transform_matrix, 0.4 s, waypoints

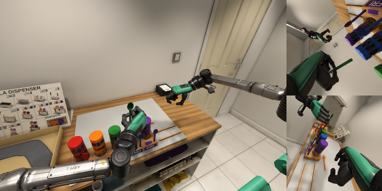R 493 -390 214, 9 24 -97, 36 90 25, 15, tips 17 26 106, 17 68 108, 7 44 75, -10 41 66, -21 39 60. L 456 -127 275, 100 9 0, -9 100 1, 0, tips 17 -35 106, 19 -54 109, 7 -43 70, -9 -41 63, -21 -39 57. Base. Head -23 31. Camera 91 -32 596, 78 -33 -54, -39 -92 1
right matrix: -0.930 0.356 0.094 0.493 0.368 0.899 0.236 -0.390 0.000 0.254 -0.967 0.214; gripper: 0.015; thumb: 0.017 0.026 0.106; index: 0.017 0.068 0.108; middle: 0.007 0.044 0.075; ring: -0.010 0.041 0.066; little: -0.021 0.039 0.060
left matrix: 0.003 -0.086 0.996 0.456 0.007 0.996 0.086 -0.127 -1.000 0.007 0.004 0.275; gripper: 0.000; thumb: 0.017 -0.035 0.106; index: 0.019 -0.054 0.109; middle: 0.007 -0.043 0.070; ring: -0.009 -0.041 0.063; little: -0.021 -0.039 0.057
base: 0.000 0.000 0.000
head: -0.399 0.547

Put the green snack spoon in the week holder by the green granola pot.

right matrix: -0.931 0.355 0.089 0.494 0.366 0.900 0.237 -0.391 0.004 0.253 -0.967 0.213; gripper: 0.016; index: 0.018 0.069 0.107; middle: 0.007 0.044 0.074
left matrix: -0.003 -0.086 0.996 0.457 0.008 0.996 0.086 -0.129 -1.000 0.009 -0.003 0.275; thumb: 0.017 -0.036 0.106; index: 0.019 -0.052 0.107; ring: -0.010 -0.041 0.063
base: -0.016 0.035 -0.001
